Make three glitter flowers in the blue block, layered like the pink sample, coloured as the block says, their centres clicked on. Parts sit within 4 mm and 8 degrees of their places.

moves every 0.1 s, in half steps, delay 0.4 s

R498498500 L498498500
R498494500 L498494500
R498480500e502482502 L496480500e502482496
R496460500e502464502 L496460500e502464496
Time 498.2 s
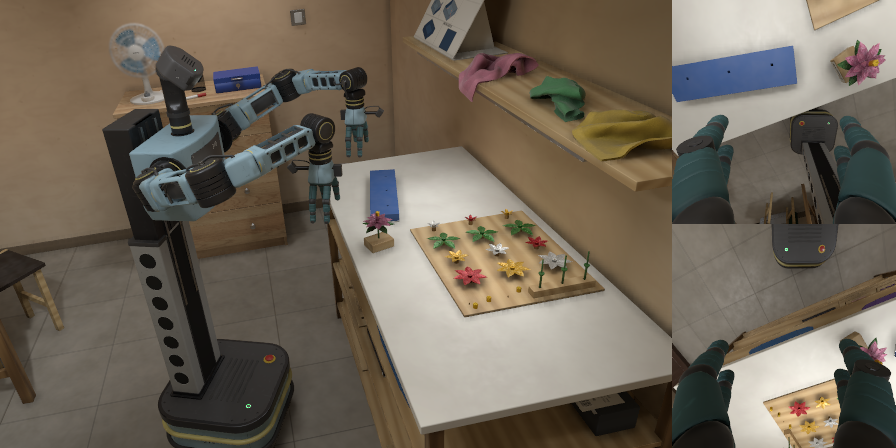C529 R475670582500600500521500598112t519434631i519566631m481566631r481434631e414627538 L500669687500600500480500402112t519566631i519434631m481434631r481566631e442626735

R496442500e502448502 L496442500e502448496
R496434500e502442502 L496432500e503440494
R496434500e502442502 L498434500e503440494
R498444498e502444502 L498444498e502444496
R498462498e502456500 L498462500e502456498
hold
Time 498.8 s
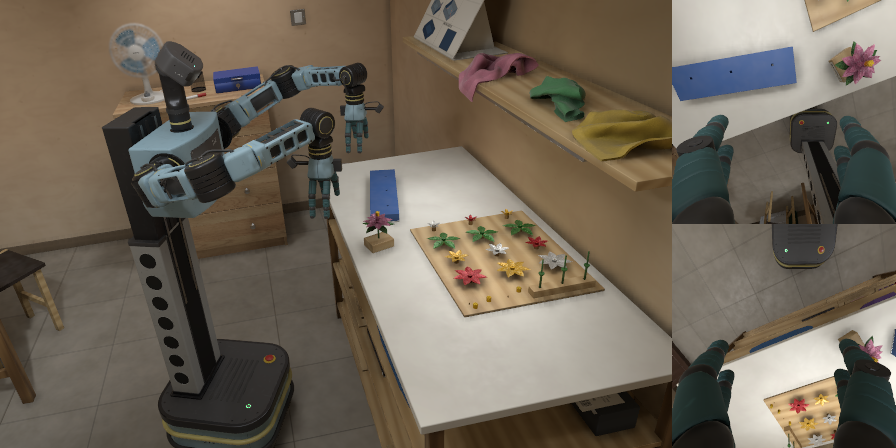C529 R475664582500600500521500598112t519434631i519566631m481566631r481434631e414620538 L500663687500600500480500402112t519566631i519434631m481434631r481566631e442620735

R498494500
hold
hold
B501500499
B505499495
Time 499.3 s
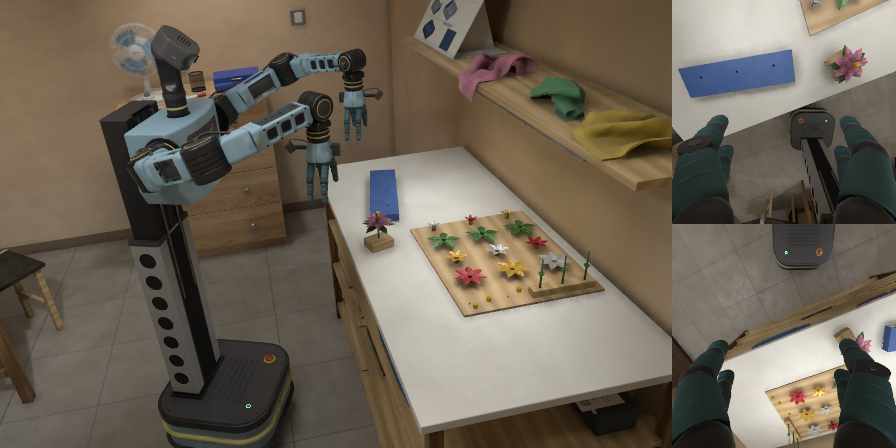C529 R475655582500600500521500598112t519434631i519566631m481566631r481434631e414612538 L500654687500600500480500402112t519566631i519434631m481434631r481566631e442612735

B511497489
L500500496 B518494481
B525492473
B532490466
B538488460
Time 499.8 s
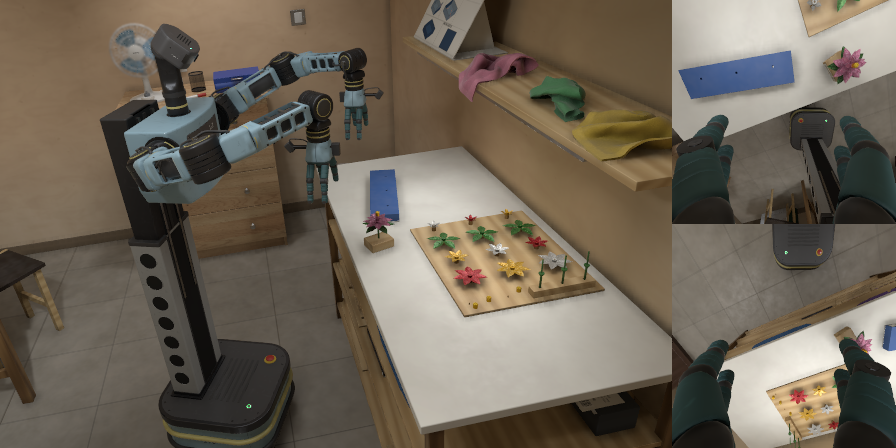C529 R476655580500600500522500598112t519434631i519566631m481566631r481434631e414612537 L502654684500600500478500402112t519566631i519434631m481434631r481566631e445612733

B543486455
B547485450
B551483446
B554482443
B555481441
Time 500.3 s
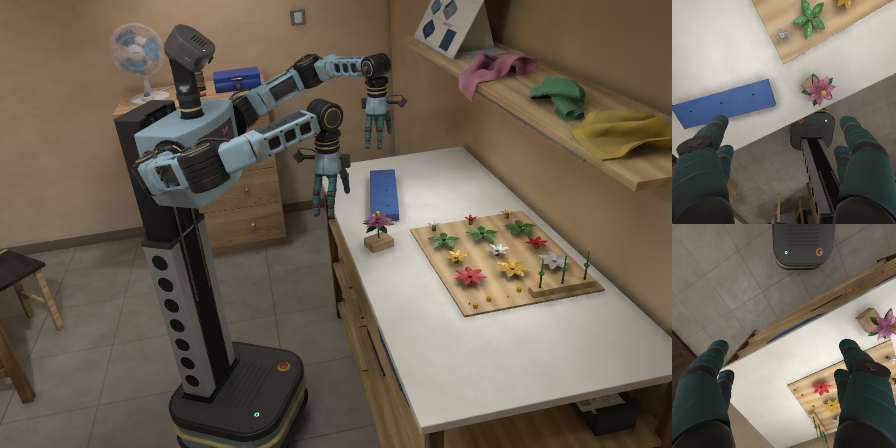C529 R483655557500600500534500594112t519434631i519566631m481566631r481434631e416612521 L522654656500600500466500406112t519566631i519434631m481434631r481566631e471612712

B556481440
B556481440
B555482442
B553482444
B550483447
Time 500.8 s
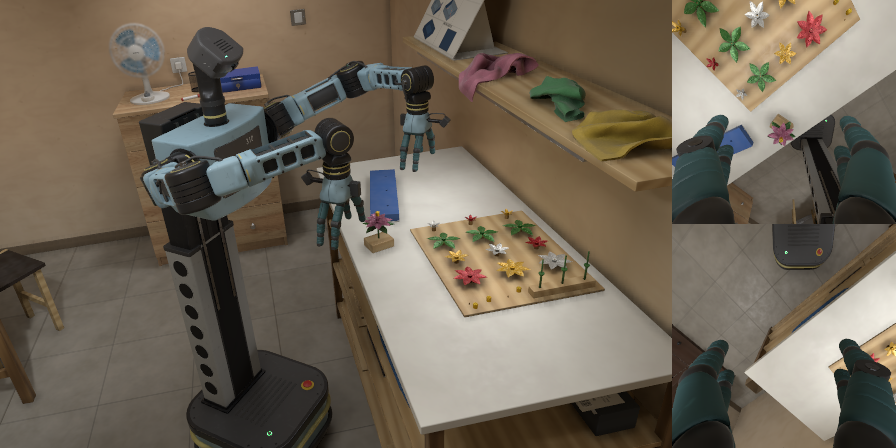C529 R487655521500600500551500586112t519434631i519566631m481566631r481434631e415612502 L544654612499600500449500414112t519566631i519434631m481434631r481566631e500612681

B546485451
B541487456
B536488461
B530490468
B524493475
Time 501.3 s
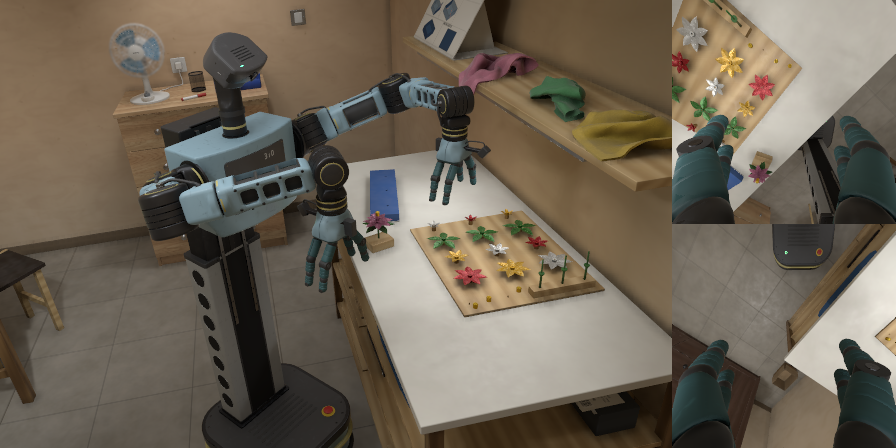C529 R484655479500600500568500573112t519434631i519566631m481566631r481434631e408612473 L559654555500600500432500427112t519566631i519434631m481434631r481566631e533612627

B517495482
B509497490
hold
hold
hold
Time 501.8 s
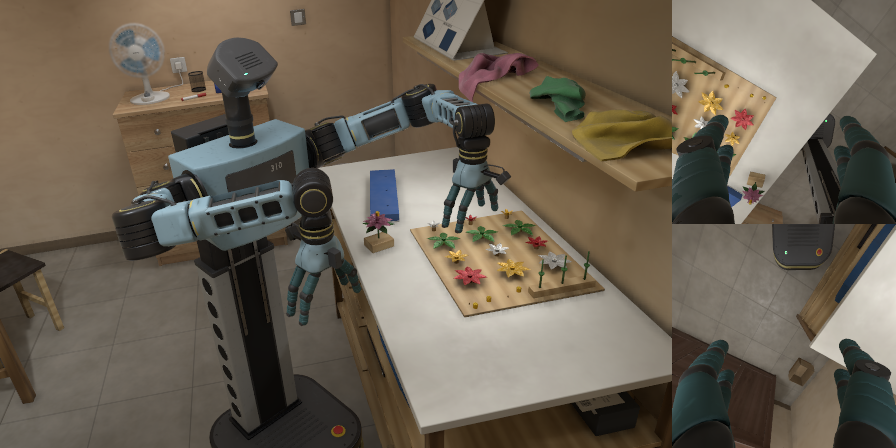C529 R478655458500600500576500565112t519434631i519566631m481566631r481434631e402612461 L561654526500600501424500435112t519566631i519434631m481434631r481566631e544612601

hold
hold
hold
hold
hold
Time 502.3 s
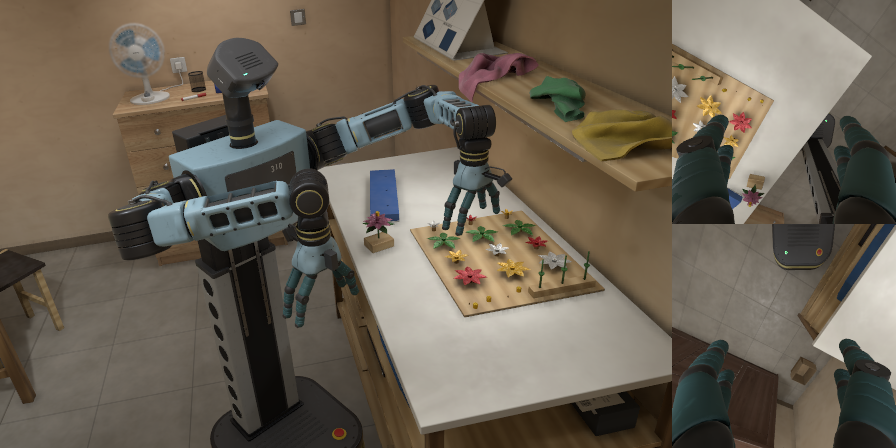C529 R478655458500600500576500565112t519434631i519566631m481566631r481434631e402612461 L561654526500600500424500435112t519566631i519434631m481434631r481566631e544612599

E501500
E514500
E541501
E575501
E609502
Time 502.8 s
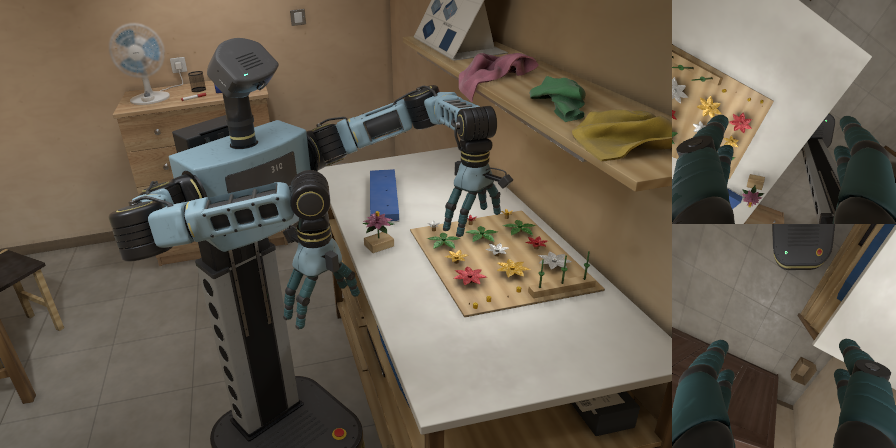C529 R478655458500600500576500565112t519434631i519566631m481566631r481434631e402612460 L561654526500600500424500435112t519566631i519434631m481434631r481566631e544612599

E633502
E646503
E645503
E630502
E603502
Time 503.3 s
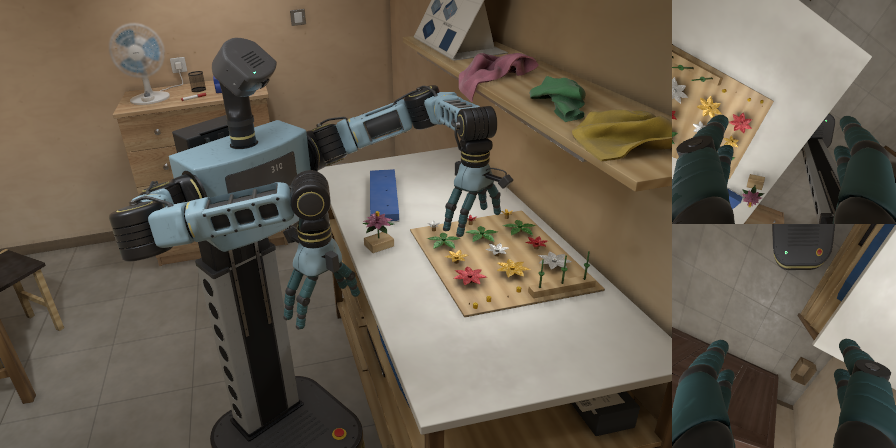C529 R478655458500600500576500565112t519434631i519566631m481566631r481434631e402612461 L561654525500600500424500435112t519566631i519434631m481434631r481566631e544612599

E566501
hold
hold
hold
hold
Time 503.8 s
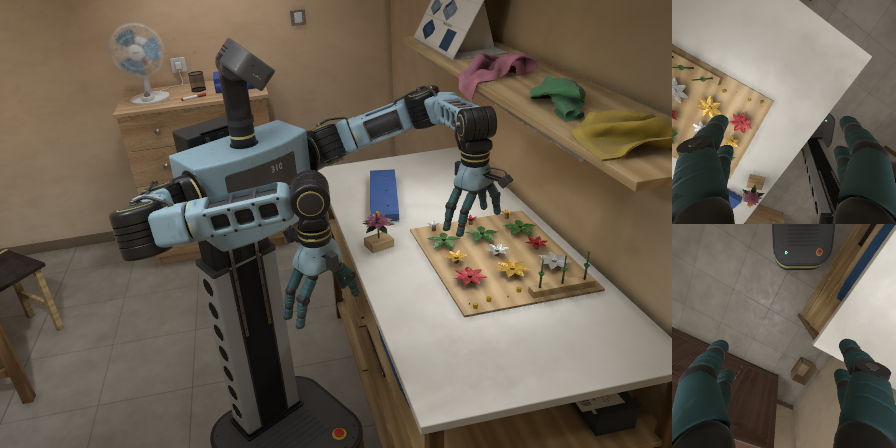C529 R478655458500600500576500565112t519434631i519566631m481566631r481434631e402612461 L561654525500600500424500435112t519566631i519434631m481434631r481566631e544612599

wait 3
L495500497499498502500
L486506488494494506500
L472516473488486514500
L455526454479476525500e508530493
L435532436471464539500e512544491
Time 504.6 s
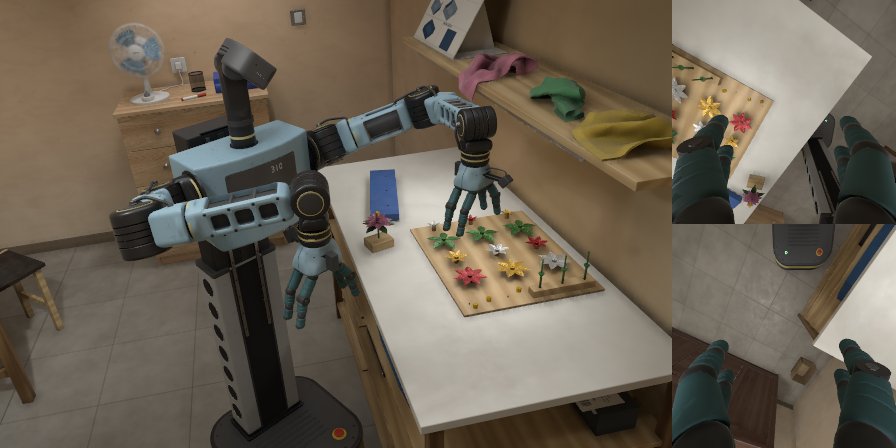C529 R478655458500600500576500565112t519434631i519566631m481566631r481434631e402612461 L561654525500600500424500435112t519566631i519434631m481434631r481566631e544612599

L417532419465450554500e514556492
L402526406462436572500e514568496
L395510397464420592500e513578498
L399490395468406613500e511592504
L414466396477394634500e506598510
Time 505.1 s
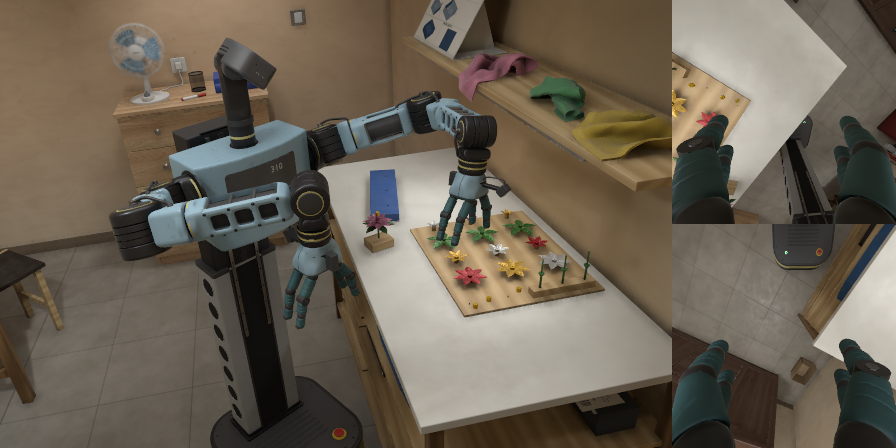C529 R478655458500600500576500565112t519434631i519566631m481566631r481434631e402612461 L554658517486598488435482426112t519566631i519434631m481434631r481566631e545615598

L442442403487386653500e502604522
L485424416498382675500e496606532
L539416435507384695500e488608542
L596424460514388712500e480608551
L651444489516396725500e474602559
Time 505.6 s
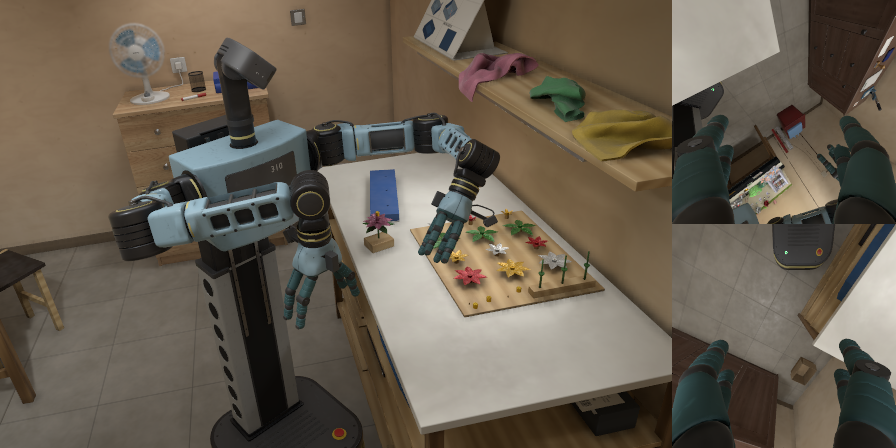C529 R478655458500600500576500565112t519434631i519566631m481566631r481434631e402612460 L532657494444562445522447418112t519566631i519434631m481434631r481566631e548634599

L696474523513404734500e467594566
L726512559506410738500e462584572
L739552593497414734500e457574577
L734590623484418728500
L717618649475418715500
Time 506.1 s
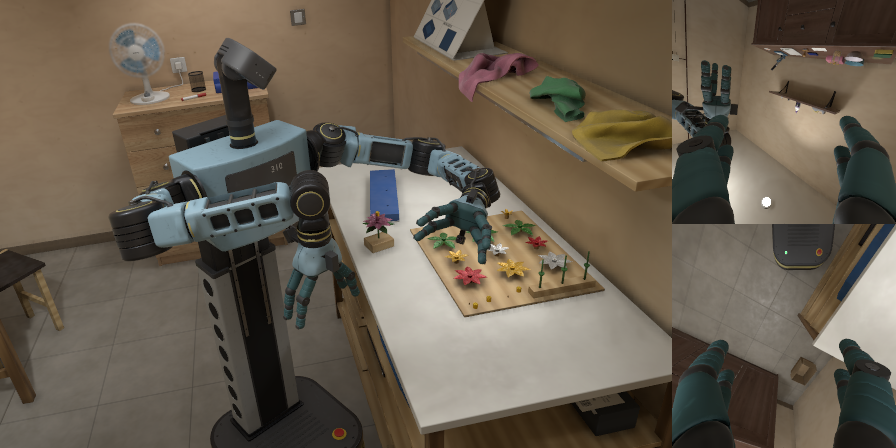C529 R478655458500600500576500565112t519434631i519566631m481566631r481434631e402612460 L546642484459501409586534462112t519566631i519434631m481434631r481566631e546649606

L687638665466418699500e456534574
L653646676463418679500e457526568
L618644674462418658500e461518561
L587632668462420637500e465510554
L559618652465426616500e470504545
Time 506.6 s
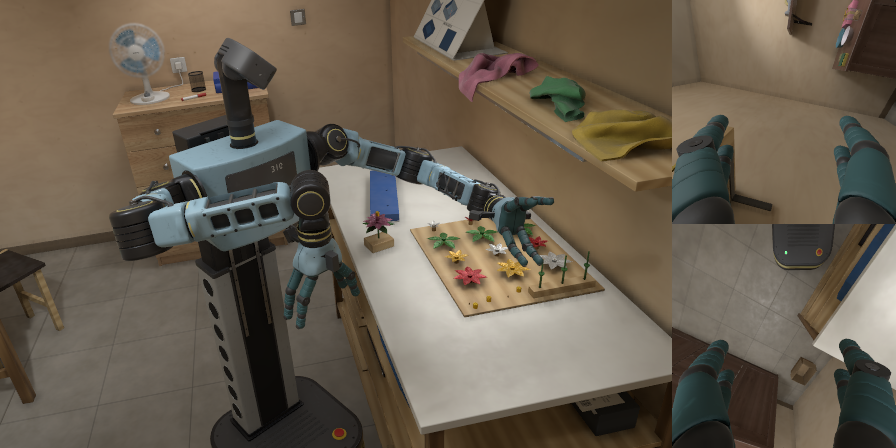C529 R478655458500600500576500565112t519434631i519566631m481566631r481434631e402612460 L592654504533490406475595481112t519566631i519434631m481434631r481566631e538662621

L536600632470434593500e475502536
L519580609477444574500e482498529
L509558586483454555500e485498522
L503538559488468537500
hold
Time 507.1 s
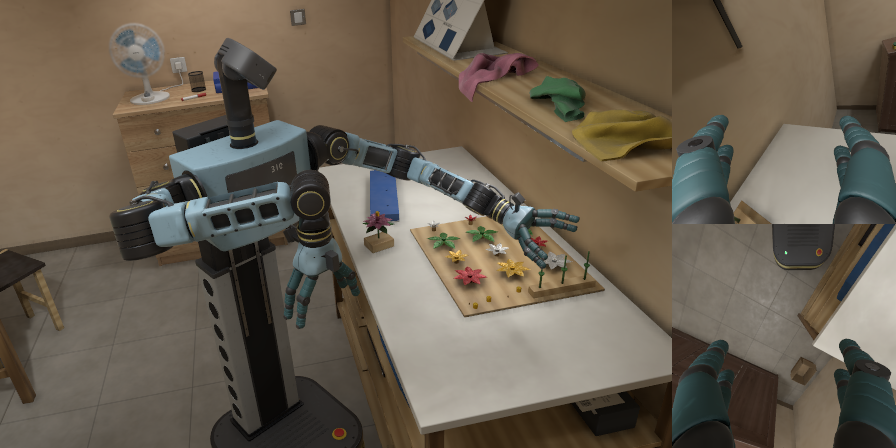C529 R478655458500600500576500565112t519434631i519566631m481566631r481434631e402612461 L614681536570525433429528436112t519566631i519434631m481434631r481566631e531664634

L498508515
L497500505501496503500
hold
hold
hold
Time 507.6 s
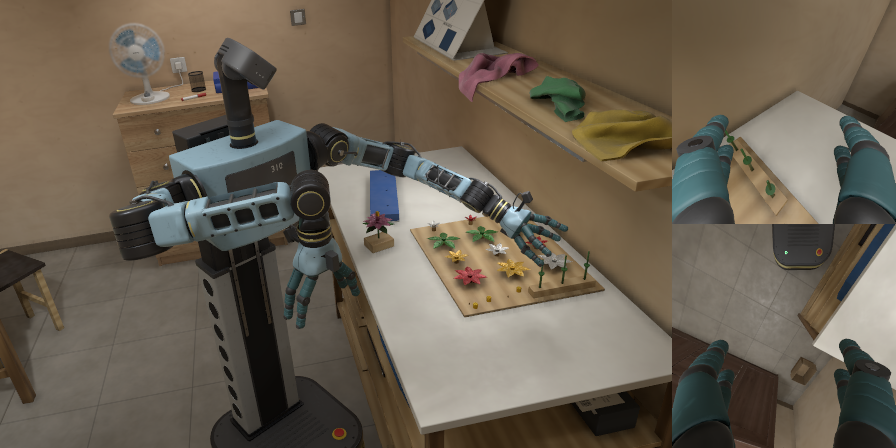C529 R478655458500600500576500565112t519434631i519566631m481566631r481434631e402612460 L616692550574542448442500418112t519566631i519434631m481434631r481566631e528663639

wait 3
L495496502
hold
L495496502
hold
hold
L497508514503500504500t500492500i500508500m500508500r500492500
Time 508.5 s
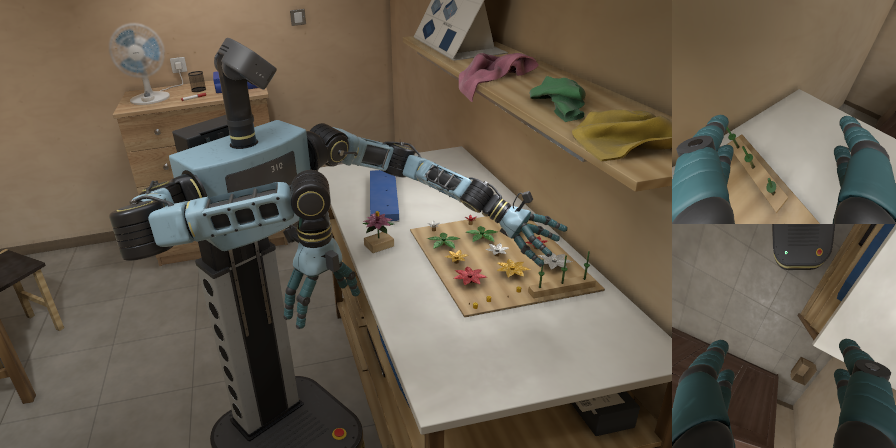C529 R478655458500600500576500565112t519434631i519566631m481566631r481434631e402612460 L616692551575542449443500418112t519566631i519434631m481434631r481566631e528663639

L496520528506498510500t500488500i500512500m500512500r500488500
L496526536508498511500t500489500i500512500m500512500r500489500
L494524536508498511500t500489500i500511500m500511500r500489500
L495516525t500489500i500511500m500511500r500489500
Lt500489500i500511500m500511500r500489500
Lt500489500i500511500m500511500r500489500
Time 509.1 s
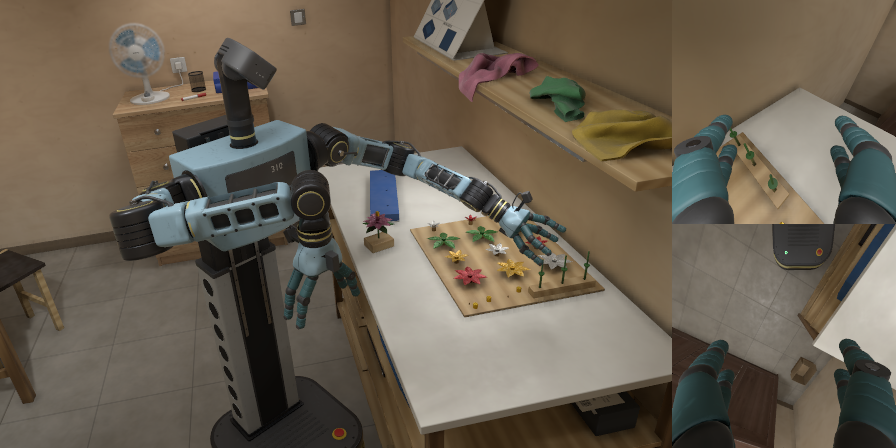C529 R478655458500600500576500565112t519434631i519566631m481566631r481434631e402612460 L616693552574544449443500418102t519559631i519440632m481440632r481560632e528662640

Lt500489500i500511500m500511500r500489500
Lt500489500i500511500m500511500r500489500
Lt500488500i500511500m500511500r500489500
Lt500488500i500512500m500512500r500488500
Lt500494500i500512500m500512500r500488500
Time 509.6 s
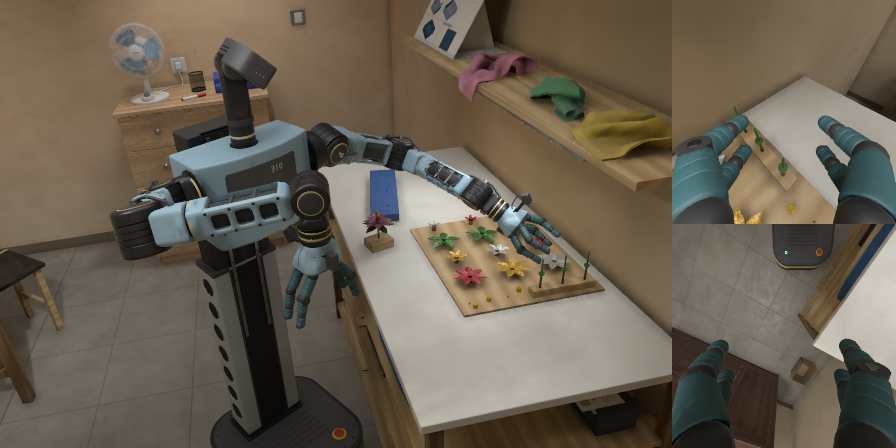C529 R478655458500600500576500565112t519434631i519566631m481566631r481434631e402612460 L616697557572549451444500417069t519542631i519457631m481457631r481544632e527659642

Lt500494499i500506499m500506499r500494499
Li500506499m500506499r500494499
Lt500492498i500510497m500510497r500489497
Lt500499500i500503500m500503500r500497500
Lt500493498i500511497m500511497r500489497
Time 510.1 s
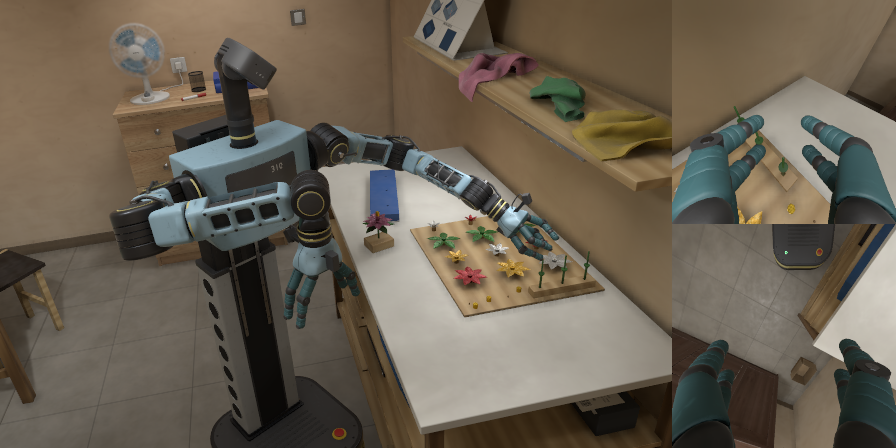C529 R478655458500600500576500565112t519434631i519566631m481566631r481434631e402612460 L616697557572550451444500417035t519525632i519473632m481473632r481527632e527659642

Lt500502501i500498501m500498501r500503501
Lt500503501
hold
Li500497501m500497501
hold
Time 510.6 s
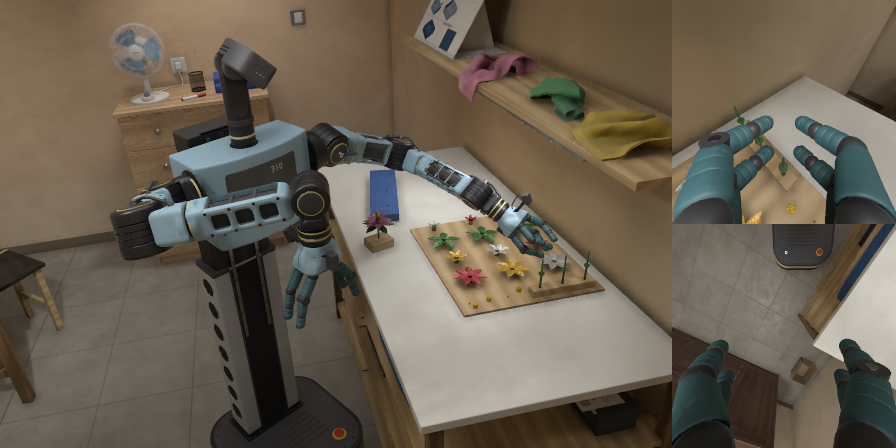C529 R478655458500600500576500565112t519434631i519566631m481566631r481434631e402612460 L616697557572550451444500417016t519517630i519484629m481484629r481516629e527659642

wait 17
Le499508497
Le489532491
Le479554484
Le471572474
Le470570472
hold
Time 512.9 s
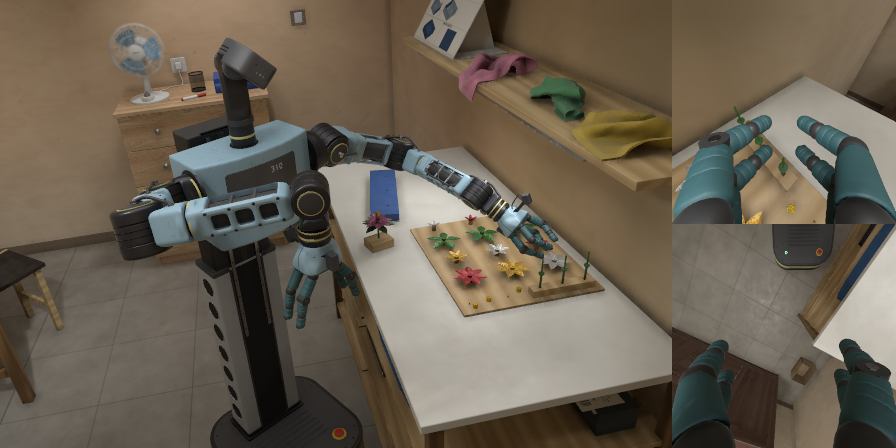C529 R478655458500600500576500565112t519434631i519566631m481566631r481434631e402612460 L616697557572550451444500417025t519521631i519479631m481479631r481521631e527659642

hold
hold
hold
hold
L497518501
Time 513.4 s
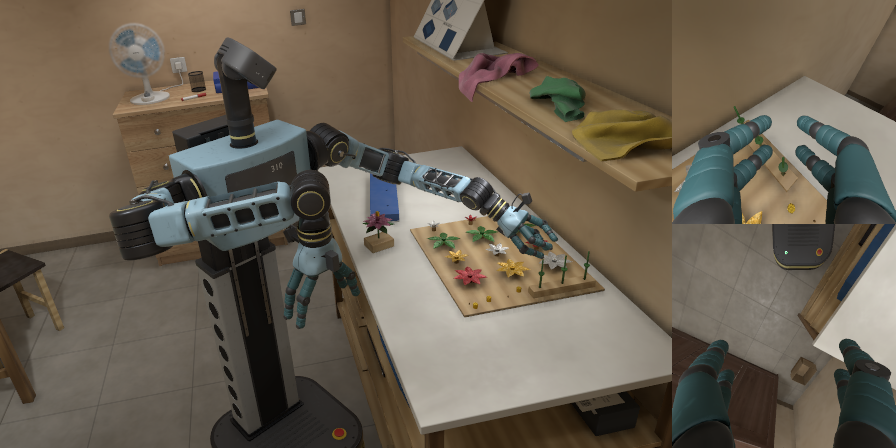C529 R478655458500600500576500565112t519434631i519566631m481566631r481434631e402612460 L616697557572550451444500417025t519521631i519479631m481479631r481521631e522671639

L500542500
L500572500
L499588502
L497590501
L496578500t500495500i500505500m500505500r500495500
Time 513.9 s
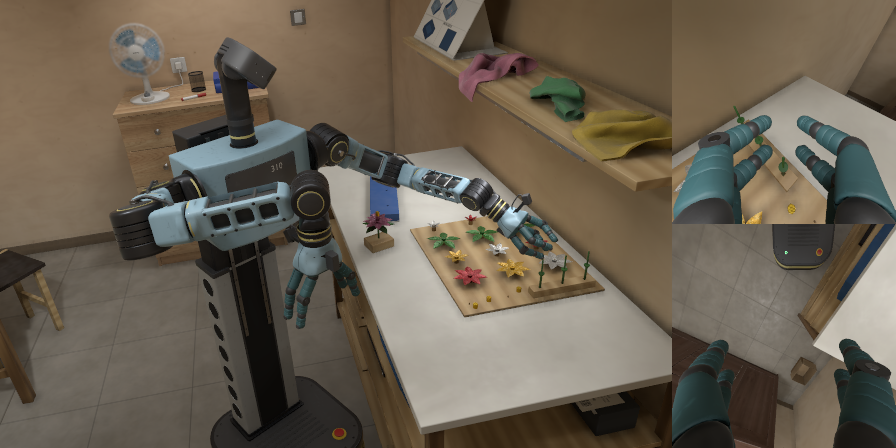C529 R478655458500600500576500565112t519434631i519566631m481566631r481434631e402612460 L616698557572550451444500417025t519521631i519479631m481479631r481521631e522672638

L496556500
L496532500t500495500i500505500m500505500
L497514501t500495500i500505500m500505500r500495500
Lt500495500i500505500m500505500r500496500
Lt500495500i500505500m500505500r500495500
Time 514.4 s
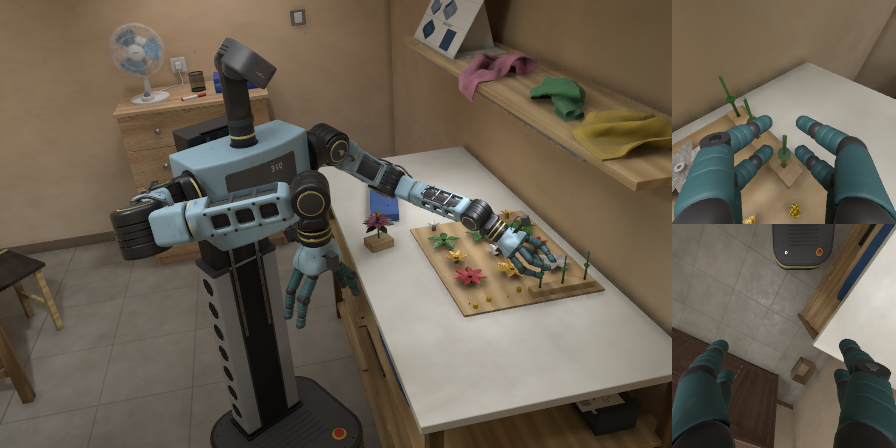C529 R478655458500600500576500565112t519434631i519566631m481566631r481434631e402612460 L616715557572550451444500417019t519518631i519482631m481482631r481518631e519679634

Lt500495500i500505500m500505500r500495500
Lt500495500i500505500m500505500r500495500
Lt500495500i500505500m500505500r500495500
Lt500496500i500505500m500501500r500501500
L497496501t500498499i500504498m500505498r500495498
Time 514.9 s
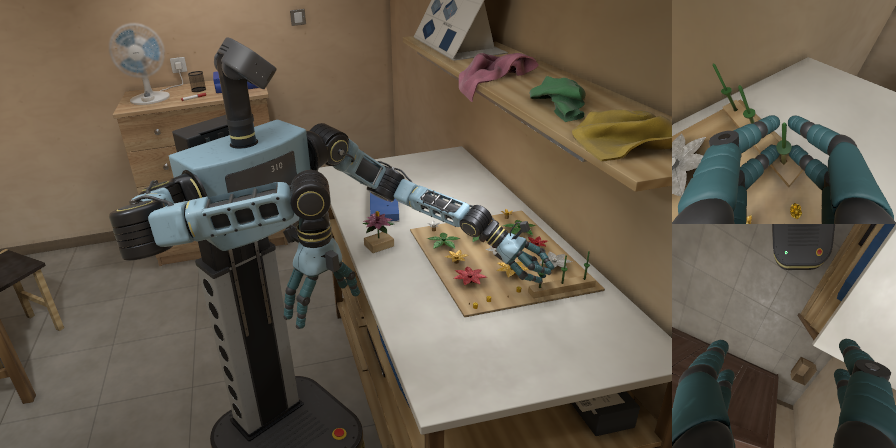C529 R478655458500600500576500565112t519434631i519566631m481566631r481434631e402612460 L616717557572549451444500417006t519511631i519489631m481489631r481512631e518679633

L497490501t500496497i500508495m500510495r500490495
L497482501t500499498i500503497m500505497r500494497
L497470501r500495498
L497462501
L497462501i500503499m500505498
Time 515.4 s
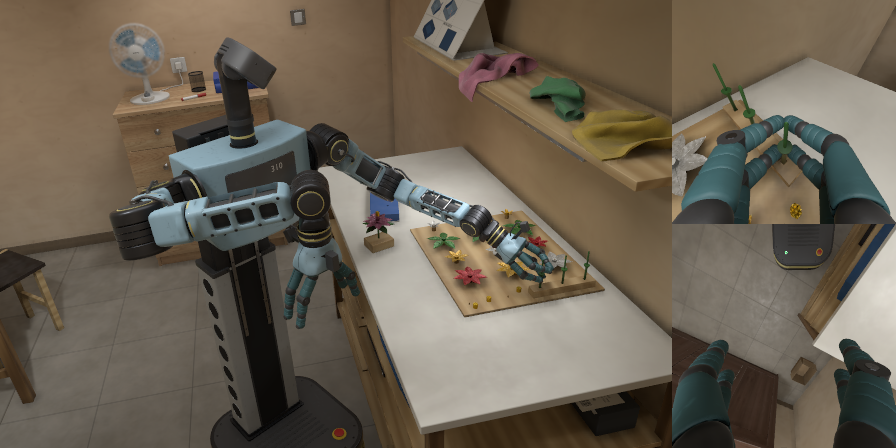C529 R478655458500600500576500565112t519434631i519566631m481566631r481434631e402612460 L616717557572550451444500417000t519506631i519494631m481492631r481510631e518679633

L497466501
L497478501
hold
hold
hold
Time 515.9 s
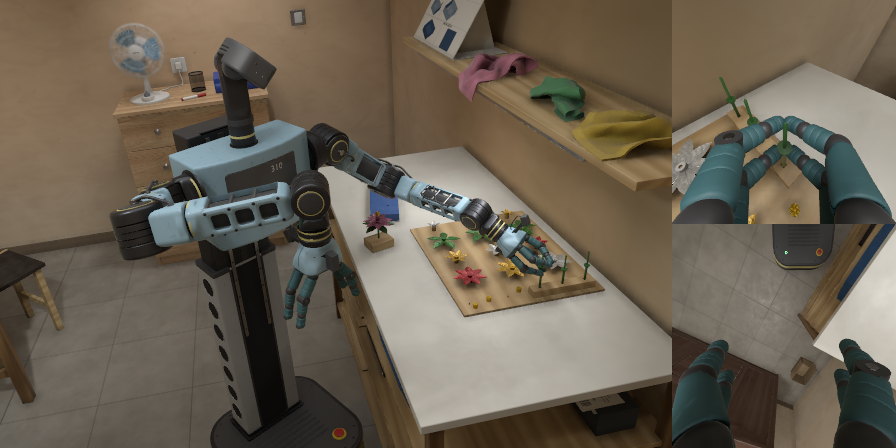C529 R478655458500600500576500565112t519434631i519566631m481566631r481434631e402612460 L616712557572550451444500417000t519507630i519493630m481491631r481510631e519678634

hold
L486494524500492500500e488504514
L473492552500484500500
L456490586500474500500
L444488611500466500500
L438488630501460498500e392534538
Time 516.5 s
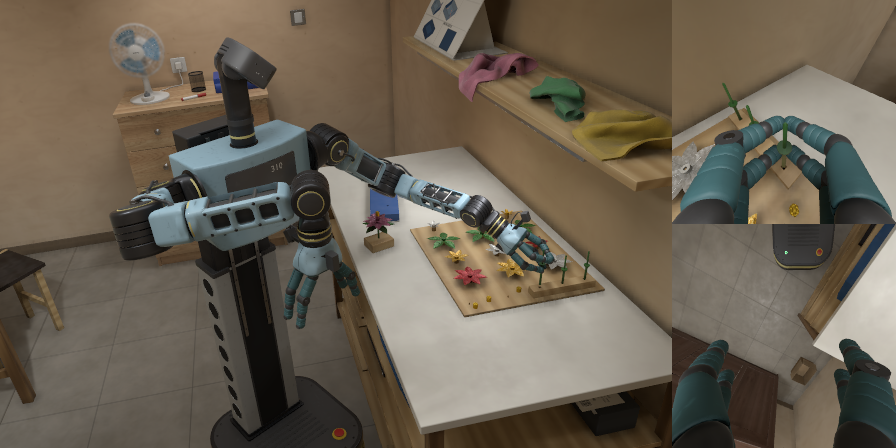C529 R478655458500600500576500565112t519434631i519566631m481566631r481434631e402612460 L616710557572550452445500417000t519507630i519493630m481491631r481510631e519677635

L435490640501456498500e383530533
L436492643501454498500e382526526
L436494643501454498500e383522517
L436494643503454499500e385516509
L436494643502454501500e388510503
